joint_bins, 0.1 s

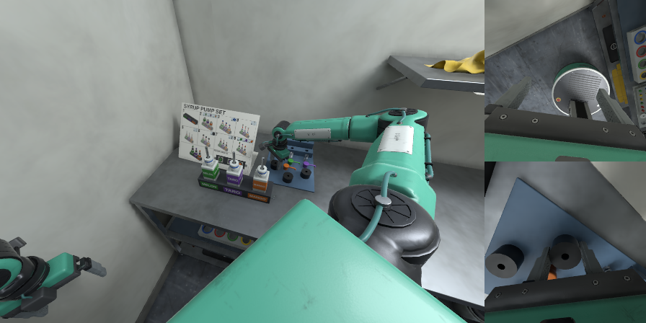R joints 75 84 -98 99 -95 68 -63, 468 -569 28, 0 0 -100, 98 -18 0, 47. L joints 53 53 -60 129 73 -102 68, 436 232 119, 0 0 -100, 0 -100 0, 110. Torso joints 679. Base. Head -40 44. Camera 117 -53 634, 55 -46 -70, -64 -77 0

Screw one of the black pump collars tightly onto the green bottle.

131 130 131 131 129 134 128 88 128 128 128 128 128 128 128 255 128 128 128 128 128 128
